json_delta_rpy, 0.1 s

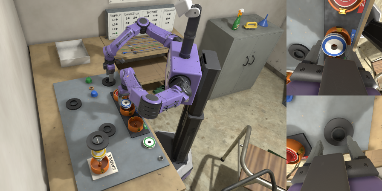R 517 -91 74, 1 2 -100, 45 -90 -1, 68. L 366 169 104, 1 0 -100, -91 -42 -1, 67. Base. Camera 268 1139 1078, 0 -73 -68, -99 -8 9

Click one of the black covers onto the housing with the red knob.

{"right": {"position": {"x": 1.6, "y": -1.1, "z": -5.5}, "rotation": {"roll": 0.0, "pitch": 0.3, "yaw": 0.0}}, "left": {"position": {"x": -0.8, "y": 0.7, "z": -3.9}, "rotation": {"roll": 0.2, "pitch": 0.0, "yaw": 0.1}, "grip": 0.61}}
